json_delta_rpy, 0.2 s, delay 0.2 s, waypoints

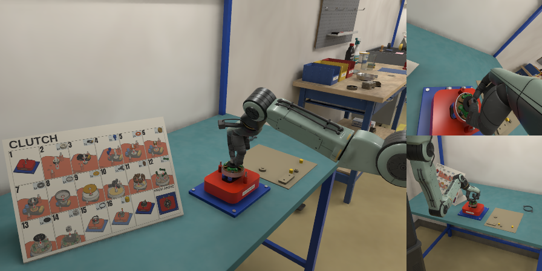R 591 178 118, 0 0 -100, 95 -32 0, 5, tips 22 39 129, 24 71 131, 8 54 76, -13 52 68. Base. Camera -148 694 587, 81 -43 -39, -46 -89 3

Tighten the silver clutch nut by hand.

{"arm": {"position": {"x": -1.7, "y": 0.9, "z": -0.2}, "rotation": {"roll": -0.4, "pitch": 0.1, "yaw": -29.6}, "grip": 0.00, "thumb": {"thumb_x": 1.6, "thumb_y": 18.5, "thumb_z": -9.1}, "index": {"index_x": 4.1, "index_y": -19.1, "index_z": -11.6}, "middle": {"middle_x": 0.0, "middle_y": 0.4, "middle_z": -0.3}, "ring": {"ring_x": 0.0, "ring_y": 0.1, "ring_z": 0.0}}, "base": {"forward": -0.4, "left": 0.0, "turn_left": 0.0}}
